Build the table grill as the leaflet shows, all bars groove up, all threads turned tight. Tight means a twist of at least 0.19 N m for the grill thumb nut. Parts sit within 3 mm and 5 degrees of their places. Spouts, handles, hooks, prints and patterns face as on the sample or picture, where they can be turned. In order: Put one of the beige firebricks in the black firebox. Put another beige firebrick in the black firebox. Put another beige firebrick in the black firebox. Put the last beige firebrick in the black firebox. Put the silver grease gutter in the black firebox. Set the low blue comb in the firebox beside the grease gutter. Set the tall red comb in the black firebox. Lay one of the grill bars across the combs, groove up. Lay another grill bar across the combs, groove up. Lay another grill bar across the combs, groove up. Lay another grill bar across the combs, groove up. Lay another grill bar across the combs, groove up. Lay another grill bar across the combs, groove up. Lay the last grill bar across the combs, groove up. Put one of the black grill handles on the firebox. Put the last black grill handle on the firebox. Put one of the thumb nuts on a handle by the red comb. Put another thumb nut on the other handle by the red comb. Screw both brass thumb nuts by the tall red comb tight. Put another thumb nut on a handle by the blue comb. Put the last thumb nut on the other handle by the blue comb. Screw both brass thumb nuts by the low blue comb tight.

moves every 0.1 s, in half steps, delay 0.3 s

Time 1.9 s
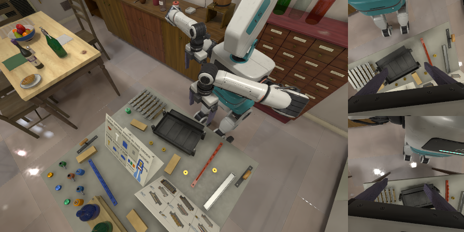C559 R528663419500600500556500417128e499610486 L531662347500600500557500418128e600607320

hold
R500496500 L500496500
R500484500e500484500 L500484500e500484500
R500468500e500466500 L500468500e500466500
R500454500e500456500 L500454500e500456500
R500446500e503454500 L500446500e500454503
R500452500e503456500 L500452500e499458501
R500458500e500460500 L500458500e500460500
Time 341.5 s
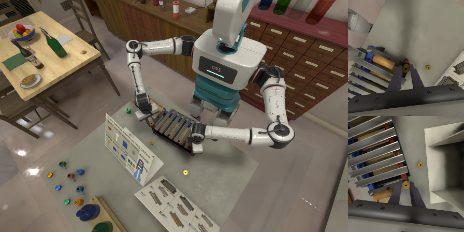C559 R457715359500600500415500448026e443625429 L525715314500600500503500400026e597632300

R500498500500390500500 L500498500500390500500
R500500500500392500500 L500498500500390500500
R498502501500390500500e500508500 L500500500500392500500e500496500
R497500500500390500500 L500500500500392500500
R500498500500392500500 L500500500500390500500
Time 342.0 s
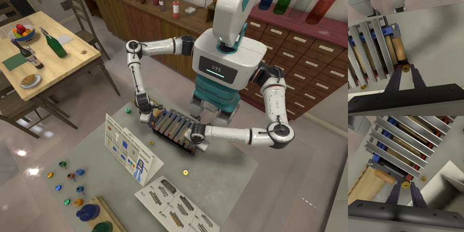C559 R458715359500600500491500400032e443625429 L525715314500600500582500443032e597631300

R500500500500392500500e500500500 L500498500500390500500
R500500500500390500500 L500500500500390500500
R499500498500390500500 L500500500500390500500e500496500
R500500500500390500500 L500500500500392500500
R500500500498390501500 L500500500500392500500
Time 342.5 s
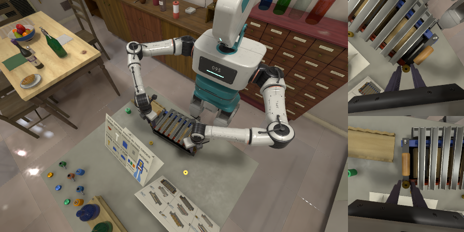C559 R457715359501600500580500440032e443627430 L525715314500600500591500540032e597631301

R500502500498390501500e500502503 L500502500500390500500
R500500500500390500500 L500500500500390500500e498492501
R502498499500392500500e500500500 L500500500500390500500
R500500500500392500500 L500500500500390500500
R500500500500390500500 L498500501500392500500
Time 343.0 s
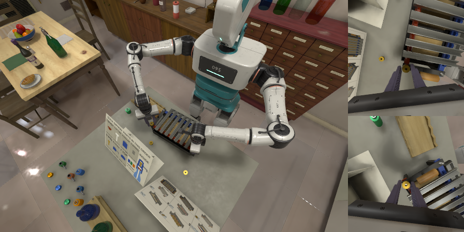C559 R457715359500600500592500539032e443628430 L525715314500600500513500599032e597631301

R500502500500390500500e500500503 L500502500500392500500
R500500500498390501500 L500500500500390500500
R500500500500390500500 L500500500500390500500
R500500500500392500500e500500500 L500498500500390500500
R500500500500392500500 L500500500500390500500
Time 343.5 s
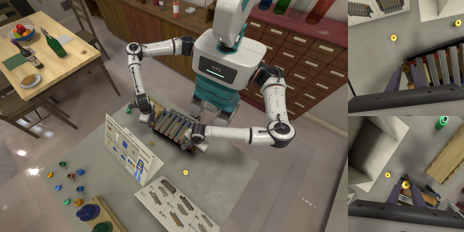C559 R457715359501600500515500599032e443628430 L525715314500600500422500562032e597629301

R500500500500390500500 L502500499499392498500
R500500500500390500500e500500500 L500500500500392497500
R500500500500390500500 L500500500502390499500
R500500500500406500468 L500500500500406500468
R500502500500482500500 L500500500500482500500
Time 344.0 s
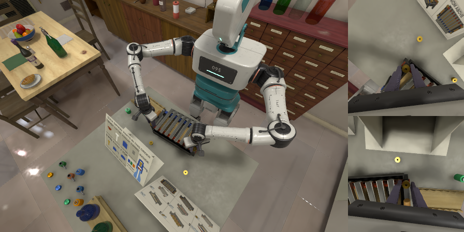C559 R458715359500600500423500564032e443629430 L525715314500600500406500465032e597629301

R500500500499564498500e499494506 L500500500500564500500
R500500500499602498500 L500500500500602500500
R500500500500610500500 L499500498500608500500e500500500
R500500500500610500500 L499500498500610500500
R500500500500610500500 L499502498500610503500
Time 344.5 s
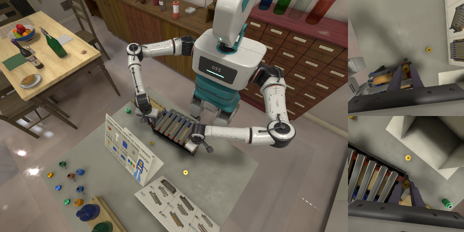C559 R457715359500600500405500532026e443629430 L525715314500600500425500434025e597629301

R500500500500610500500e500494503 L499502498501610502500
R500500500500610500500 L499502498500610500500
R502500499500610500500 L499502498498610501500
R502500499500610500500e502494499 L499502498500608503500
R502500499500608500500 L499502498501608502500e504498499
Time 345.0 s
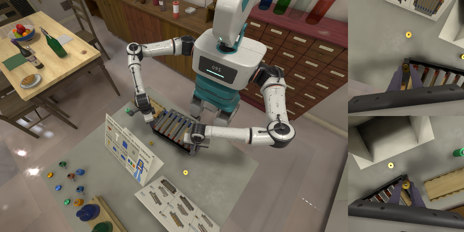C559 R457715359500600500479500598026e443629430 L525715314500600500405500530025e597630301

R502500499500608500500 L499502498501610502500
R502500499500610500500 L497502500501610502500
R502500499500610500500 L497502500501610502500
R500500497500610500500 L497502500501610502500
R500500497500610500500e502494496 L497502500501610502500
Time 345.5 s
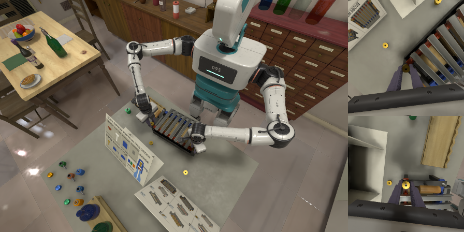C559 R457715359500600500572500569026e443627430 L525715314501600500477500597025e597630301

R500500497500610500500 L497502500501610502500e504498499
R500500497500608500500 L498502501501610502500
R499500498500608500500 L498502501501610502500
R499500498500610500500 L498502501501610502500
R499500498500610500500e500498500 L498502501500610500500
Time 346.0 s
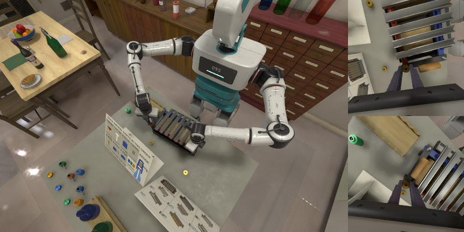C559 R457715359500600500596500473026e443627430 L525715314500600499571500570025e597631301

R499500498500610500500 L500502500500608500500
R499500498500610500500e502492496 L500502500500608500500
R499500498500610500500 L500502500500610500500
R499500498500610500500 L500502500500610500500
R499500498500610500500e500496500 L500502500500610500500e498496501
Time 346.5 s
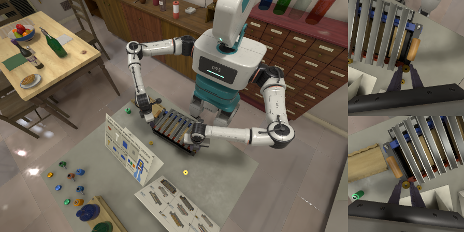C559 R458715359500600500527500404026e443626430 L525715314500600500597500475025e597631300

R500500500500610500500 L500502500500610500500
R500500500500602500500 L500502500500602500500
R500500500500564500500 L500502500500564500500
hold
L500502500500504500500
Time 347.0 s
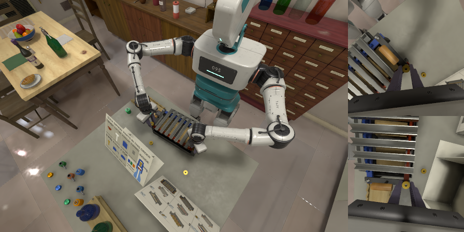C559 R457715359500600500431500427026e443625429 L525715314500600500529500404025e597631300

hold
hold
R500500500500454500510e500496500 L500502500500454500510
R500500500500410500506 L500502500500408500507
R500500500500392500500 L500502500500392500500
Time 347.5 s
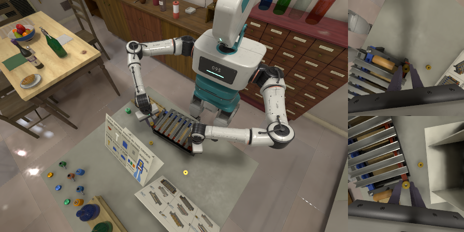C559 R457715359500600500414500449026e443626429 L525715314500600500500500400025e597632300

R500500500500390500500e500500503 L500502500500390500500
R498500501500390500500 L500500500500390500500
R500500500500390500500 L500498500500390500500e500496500
R500500500500390500500 L500498500500390500500
R499500498500392500500 L499500498500390500500
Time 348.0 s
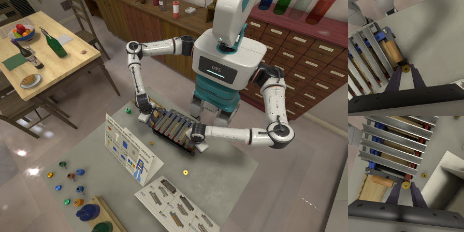C559 R457715359500600500470500404032e443626429 L525715314500600500568500427032e597632300

R500502500500392500500e500502500 L500502500500390500500e501496502
R500500500500390500500 L500500500501390502500
R500498500500390500500 L500498500500392500500
R500500500500390500500e500498500 L500498500500392500500
R500502500500390500500 L498500501500390500500
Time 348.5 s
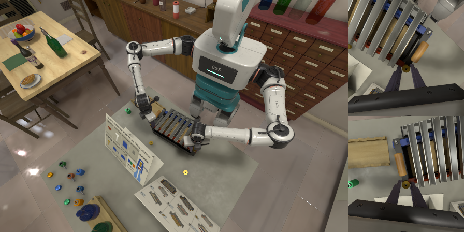C559 R457715359500600500566500425032e443627430 L525715314500600500598500521032e597631301

R500500500500390500500 L500500500500390500500
R500500500500392500500 L500500500500390500500e500496500
R500500500500392500500 L500500500500390500500
R500500500498390501500 L500500500500390500500
R500500500498390501500e500502503 L500502500500392500500
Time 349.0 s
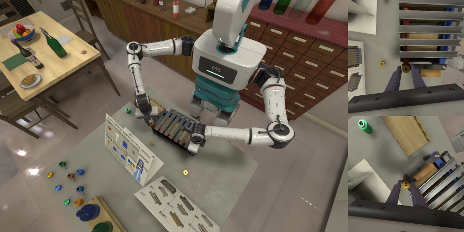C559 R457715359500600500598500519032e443628430 L525715314500600500533500594032e597631301

R500500500500390500500 L500500500500392500500e498492501
R500500500500390500500e500498500 L500500500500390500500
R500498500500390500500 L500498500500390500500
R500500500500392500500 L500500500500390500500
R500502500500392500500e500502503 L500502500500390500500
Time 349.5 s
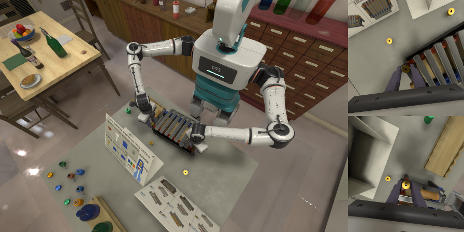C559 R457715359500600500535500594032e443629430 L525715314500600500436500577032e597630301

R500500500498390501500 L500500500500390500500
R500500500498390501500 L500500500500392500500
R500500500500390500500e500500500 L500500500500392500500
R500500500500390500500 L500500500502390499500
R500500500500406500468 L500500500502404499468
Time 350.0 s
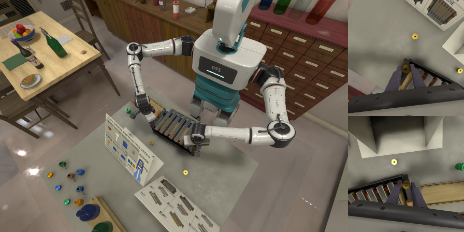C559 R457715359500600500438500578032e443629430 L525715314500600500401500484032e597629301

R500502500500482500500 L500500500500482500500
R499500498500564500500e500494500 L500500500500564500500
R500500500500602500500 L500500500500602500500
R500500500500610500500 L500500500498610501500
R500500500500610500500e502494499 L499502498498610501500
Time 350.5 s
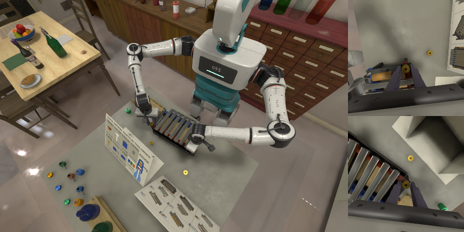C559 R457715359500600500401500515032e443630431 L525715314500600500438500422032e597629301

R500500500500610500500 L499502498498610501500e500500500
R500500500500610500500 L499502498500610503500
R500500500500608500500 L499502498500610503500
R500500500500608500500 L499502498500608503500
R500500500500610500500 L499502498501608502500
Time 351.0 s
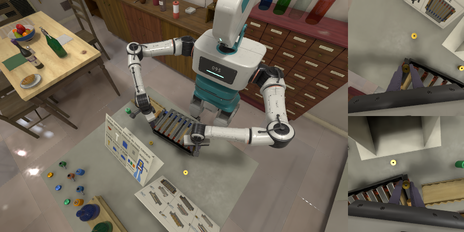C559 R457715359500600500459500591025e443628430 L525715314501600500400501510026e597630301

R500500500500610500500e502494499 L499502498501610502500
R500500500500610500500 L499502498501610502500e504498499
R500500500500610500500 L499502498501610502500
R500500500500610500500 L499502498501610502500
R500500500500610500500 L499502498501608502500
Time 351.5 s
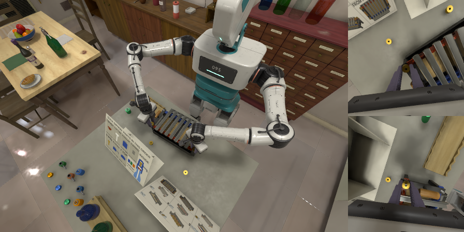C559 R457715359500600500557500582025e443628430 L525715314501600500457501590026e597631301

R500500500500610500500 L499502498503608500500
R500500500500610500500e500494503 L500502500503610500500
R500500500500610500500 L500502500503610500500
R500500500500608500500 L500502500503610500500
R499500498500608500500e502494499 L500502500502610499500
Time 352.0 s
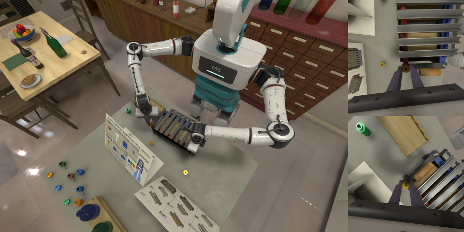C559 R457715359500600500600500493025e443628430 L525715314500600499555501584026e597631301

R500500500500610500500 L500502500502610499500e500500500
R500500500500610500500 L500502500502610499500
R500500500500610500500 L500502500500610500500
R500500500500610500500 L500502500500608500500
R500500500500610500500 L500502500500608500500
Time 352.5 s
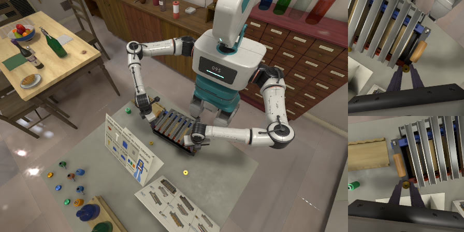C559 R457715359500600500546500411025e443626429 L525715314500600500600500496026e598632300

R500500500500610500500e502494499 L500502500500610500500
R500500500500610500500 L500502500500610500500e500496500
R500500500500602500500 L500502500500602500500
R500500500500564500500 L500502500500564500500
L500502500500524500500
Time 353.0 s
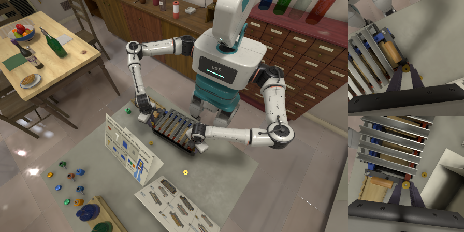C559 R457716359500600500447500415025e443626429 L525715314500600500548500412026e598632300

hold
R500500500500500500500
R500500500500492500510 L500502500500492500510
R500500500500454500507 L500502500500452500506
R500500500500414500500 L500502500500412500500
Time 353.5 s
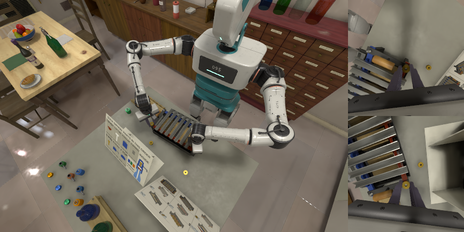C559 R457716359500600500414500450025e443625429 L525715314500600500500500400026e597632300

R500500500500394500500 L500502500500392500500
R500500500500390500500e500504500 L500500500500388500500
R500500500500390500500 L500498500500390500500e498492501
R500498500500390500500e500502500 L500498500500390500500
R500498500500392500500 L500500500500390500500
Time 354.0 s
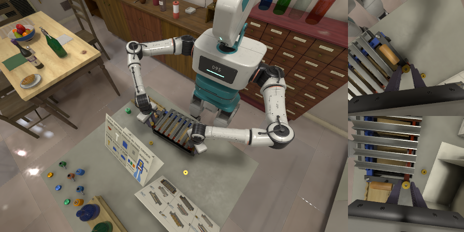C559 R457716359500600500452500412032e443626430 L525716314500600500552500414032e598632300

R500500500500392500500e500498500 L500500500500390500500
R500502500500390500500 L500502500502390499500
R499500498500390500500 L499500498500390500500
R500500500500390500500e500500500 L500500500500390500500
R500500500500390500500 L501500502500392500500
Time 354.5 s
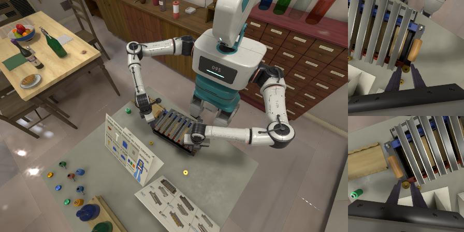C559 R458715359500600500550500413032e443627430 L525716314500600500600500501032e597631301

R500500500500390500500 L500500500500392500500
R500500500500392500500e500500500 L500500500500390500500
R500500500500392500500 L500500500500390500500
R500500500500390500500 L500500500500390500500
R500502500500390500500e500502500 L500500500500390500500e500494500
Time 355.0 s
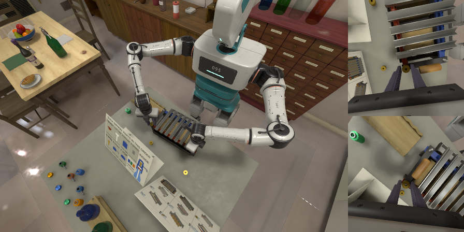C559 R457715359500600500600500498032e443628430 L525716314500600500551500586032e597631301

R500500500498390501500 L500500500500390500500
R500498500498390501500 L498500501500390500500
R500500500500392500500e500500500 L500500500500390500500
R499500498500392500500 L500500500500392500500
R500500500500390500500 L500500500500392500500
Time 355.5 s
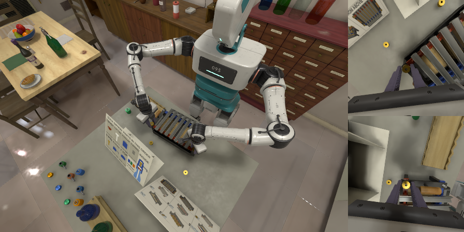C559 R457715359500600500553500585032e443628430 L525716314500600500452500588032e597630301

R500500500500390500500e500500500 L500500500500390500500e500494500
R500500500500390500500 L500500500500390500500
R500500500500390500500 L500500500500390500500
R498502501500390500500e500500503 L500500500502390499500
R500500500500392500500 L500500500502390499500
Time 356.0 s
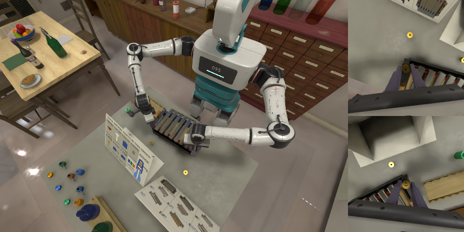C559 R457715359500600500455500589032e443629430 L525716314500600500400500505032e597630301

R502500499500398500500 L500500500500398500500e494490502
R500500500500436500500 L500500500499436498500
R500500500499478498500
hold
R500500500500500500500 L500500500501500502500
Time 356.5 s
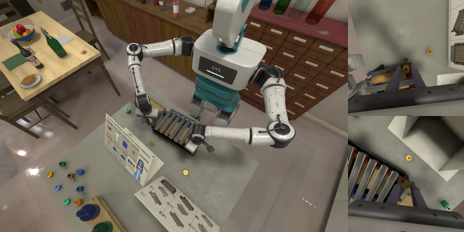C559 R457715359500600500400500510032e443629430 L525716314500600500443500418032e597629301

hold
L500500500500500500500
R500500500500508500468 L500500500500508500468
R500500500500546500500 L500500500500546500500
R500500500500586500500e500496503 L500500500500586500500
